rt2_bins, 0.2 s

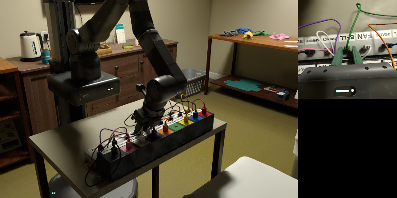R 541 -55 64, -49 0 -87, -1 100 0, 26. Base. Camera 1253 -632 566, -70 61 -38, 66 75 0

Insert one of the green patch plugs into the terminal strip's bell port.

0 136 129 141 128 120 128 195 128 128 128
